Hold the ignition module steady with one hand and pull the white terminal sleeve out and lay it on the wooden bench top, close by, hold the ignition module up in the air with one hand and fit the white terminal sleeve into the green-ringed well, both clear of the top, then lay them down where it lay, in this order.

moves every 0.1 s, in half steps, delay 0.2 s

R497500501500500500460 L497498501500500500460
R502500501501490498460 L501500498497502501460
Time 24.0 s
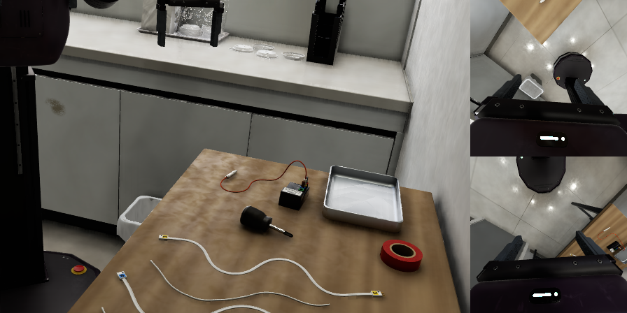C523 R419536479500600500589500545110e343471480 L481557528500600500411500455110e466481603

R510500497500476494460e493494508 L509500493492504504460
R520504492498456489500e487494506 L518502485485508505500
R531506490497436484460e489500494 L526504480479512505460
R538508488494424481460e492508480 L534506476475514506460
R541510485491418478474 L538508471472514507473
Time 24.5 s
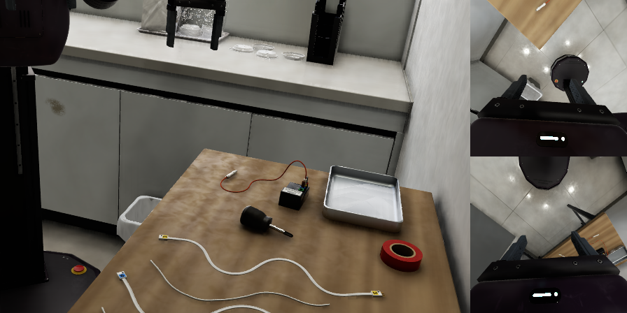C523 R423537478506600500575496566085e341470481 L485558526496600492409493460081e468484604

R543512486489416477500 L540508472472514507500
R543512486485416478500 L539508474473514503500
R543514486480416478500 L539510474476514502500
R541516487477418477500e497506490 L539512474476514502500
R541518487475418476500e498506493 L539516474476514502500
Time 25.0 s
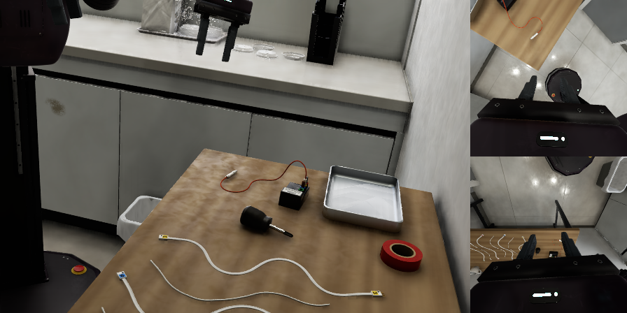C523 R436540473525597502504497600051e339473475 L496560518487594469405479477047e474495610

R541518485470420477500e503508492 L539516474477512500500
R543522486468422476500e507508492 L539516476478512501500
R543524486464422476500e509508493 L539518476479512499500
R541524485460422475500e513508492 L539522476480512497500
R541526485460424475500e515508493 L539522476480512497500
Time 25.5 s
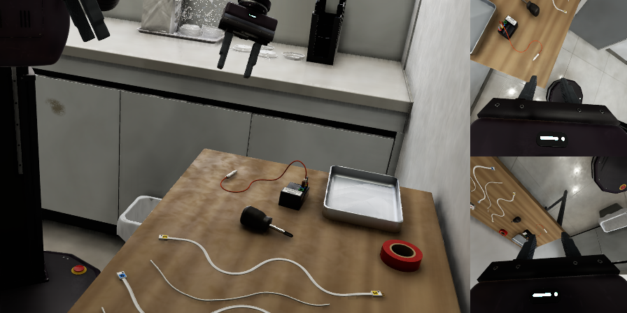C523 R448546469544590503436529571051e339474473 L508565510480585451404474494047e479503610

R541528485456428476500 L540524476480512497500
R541530485452430474500 L540526476482512496500
R541530487449430475500 L540526476483512494500
R541532485447434475500 L539528476485510495500
R541534485444436473500e531532479 L538530477485510495500
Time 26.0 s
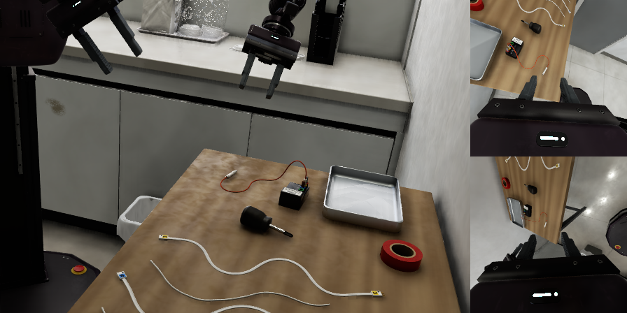C523 R461555465561579504421561495051e343476471 L520573503475576439403477511047e486511606

R541536485441438475500e527544465 L540532478486510493500
R537534486445444476500e525552460 L537530479488510491500
R534530489449452477500e523548466 L532530482490508492500
R529530489450458480500e522548470 L529528485491506495500e514502467
R531532492446458478500e522556468 L531528486492506493500e512480462
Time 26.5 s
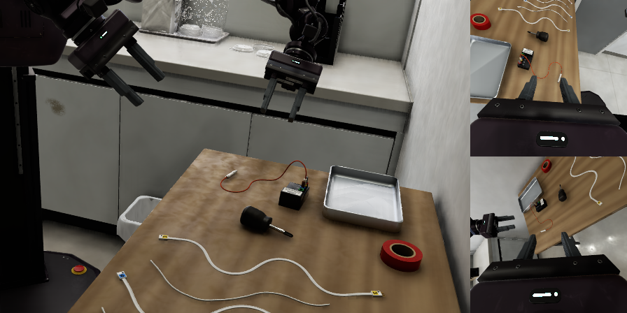C523 R472563461574568505454555431051e350485465 L530581496472569433404484523047e493520598

R533534491442456477500e522564468 L531532484493508491500e512478453
R534538487438456478500e527568472 L533536480491510490500e515486446
R539544486432456476500e527578473 L537540479491510490500e518500438
R536542488435460474500e525578477 L535538481493508491500e518512438
R529536489444468480500e522570485 L527534484495506492500
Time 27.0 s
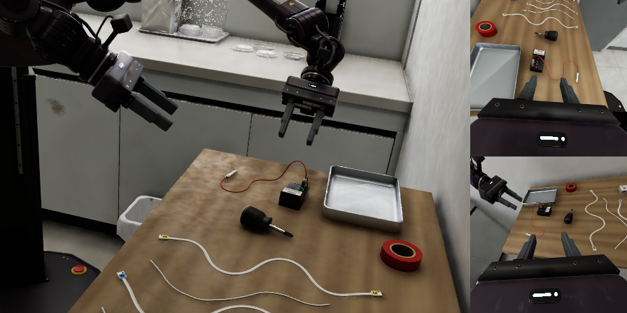C523 R483575457585553505502507400051e355500457 L541592491471565430406493532047e496518587

R519524494457478484500e518552492 L517522489496504492500
R509514499472486490500e514536497 L508514495498504495500
R503506499483492494500e509522499 L501504496
R500502500
hold
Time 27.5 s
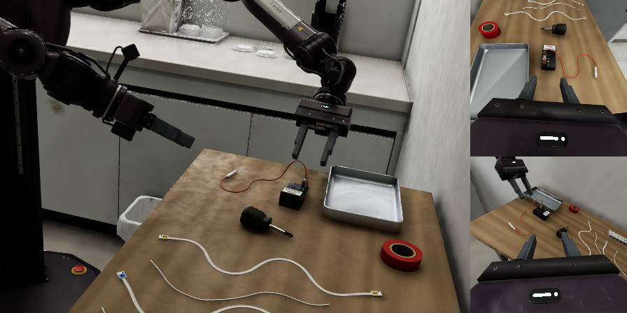C523 R490583455590543506523464410051e360515453 L548600487471564429407500538047e500522576

hold
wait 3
R496496501 L494494504
R494496500 L492492504
L492492504
hold
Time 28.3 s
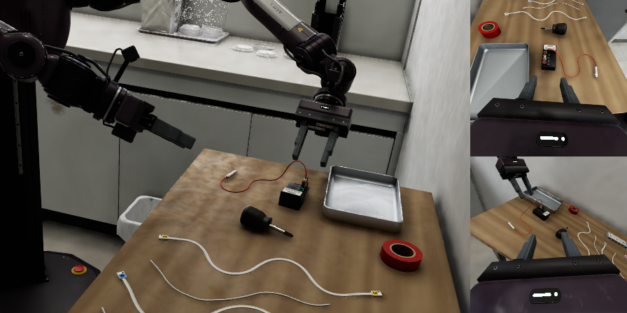C523 R490583454590542506523463410051e360516452 L548600487471564429407500538047e500522576

hold
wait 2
R497496503e504508501 Le500506494
Re502510501 L495494502e499508496
Re499512502 Le498512499
Re499514504 Le498516499
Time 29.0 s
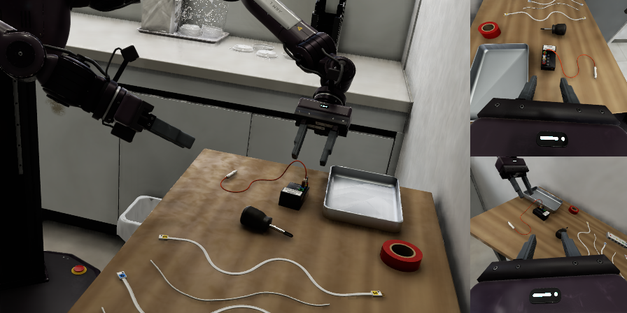C523 R490583455590542506523463410051e359517452 L548600487471564429407500538047e499522576

Re499518504 Le497520501
Re497518503 Le497522501
Re497520503 Le497522501
Re498520506 Le496522499
Re498522506 Le496524499
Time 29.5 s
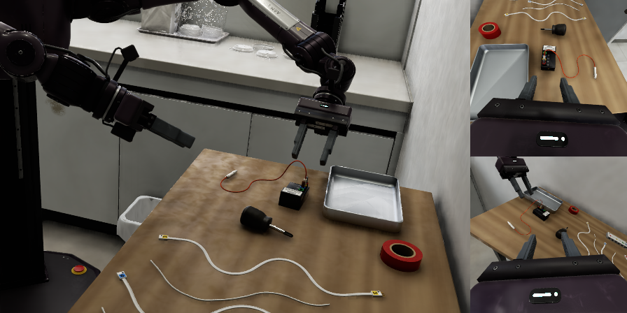C523 R490583455591542506523463410051e358520453 L548599487471564429407500538047e498526578

Re498524506 Le496526501
Re498524506 Le496528501
Re498524506 Le496528499
Re498522506 Le497524497
Re501520504 Le498520495
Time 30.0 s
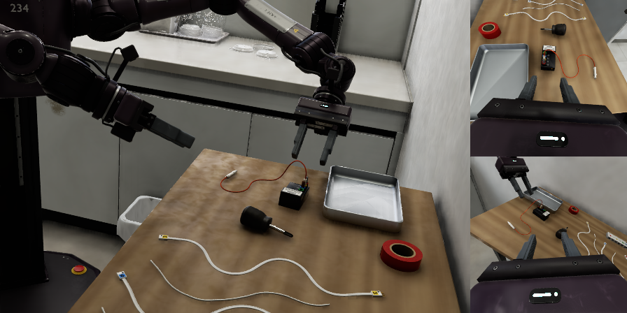C523 R490583455590542506523463410051e355525454 L548599487471564429407500538047e497532580

R496500499e501518504 L496498501e499518496
Re503514503 Le499516496
hold
hold
hold
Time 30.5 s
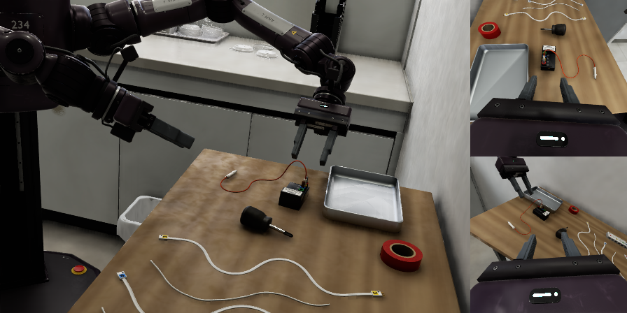C523 R490583454590542506523463410051e354529455 L548599487471564429407500538047e496537581

hold
L495506496
L491516488500498500500
L488528479
L487536472500498500500
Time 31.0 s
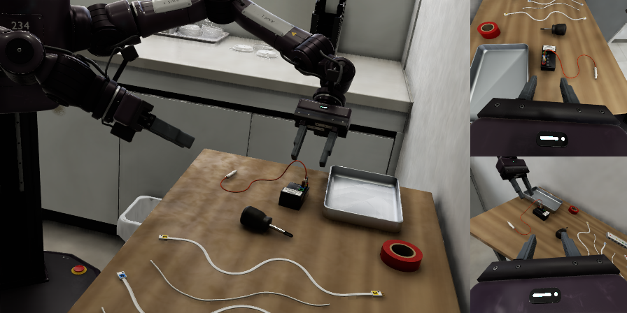C523 R490583454591542506523463410051e354529455 L548600486471564429407500538047e496537580

L486532467
L484520467500498500500
L484510469
L484502473
L488498479
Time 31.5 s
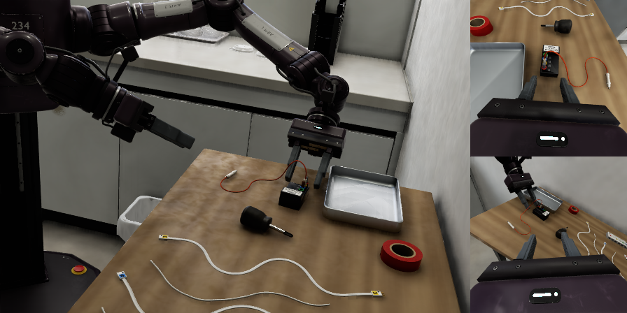C523 R490583454590542506523463410051e354529455 L545609477472564429407500536047e498540575

L490498486
L493498495
hold
hold
L497498503500500500460
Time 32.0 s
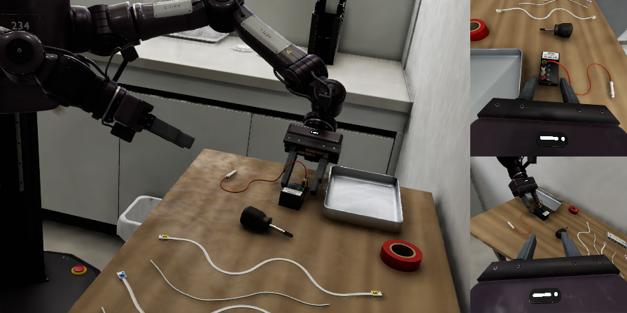C523 R490583454590542506523463410051e354529455 L543609473472564429407500536047e498541573

L497498503500500500460
L497496501500500500460
hold
L496496501501500498460
L495498502501500498490
L495498502500500500490
L497498503500500500490
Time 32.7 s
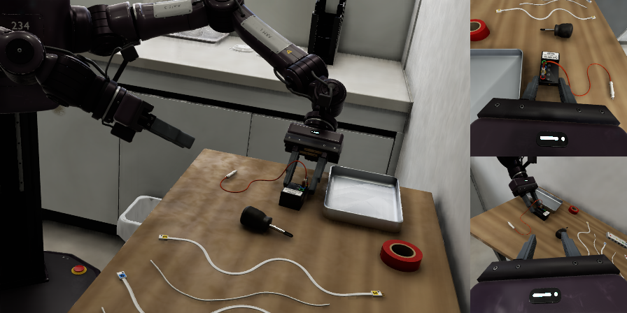C523 R490583454590542506523463410051e354529455 L543609473472564429407500536039e498540572

hold
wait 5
L497498501
hold
hold
L497490501
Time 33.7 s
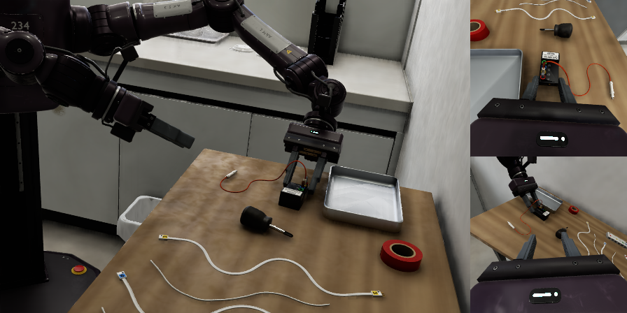C523 R490583454591542506523463410051e354529455 L543609473472564429407500536039e498541573

R497498501 L497482503
L492470499499504497500
L486464497497508497500
L477466492496516494500
L469474487495526490500
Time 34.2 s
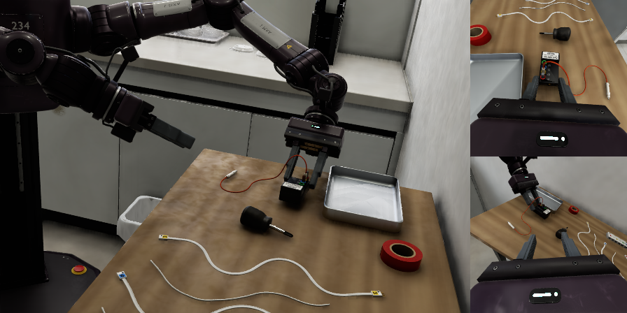C523 R490583454590542506523463410051e354529455 L542605472472564429407501538039e498539573

L464480483494530487500
L464482483492530487500
R501498503 L463482485491532488500
R507500505 L463482485491532488500
R513502505 L464482483492532487500
